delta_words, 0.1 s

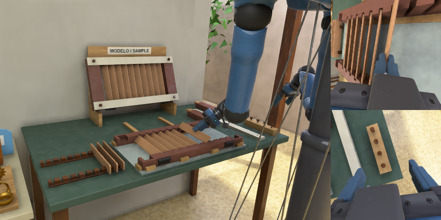R 675 377 1466, -22 85 47, 90 0 43, 94. L 185 500 1296, -75 66 -6, 59 71 38, 6. Base. Camera 558, 2 30 96, 100 -5 0

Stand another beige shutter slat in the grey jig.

R right 0 L left 11 down 12 near 7 tipaway 0 close 6 B500500500
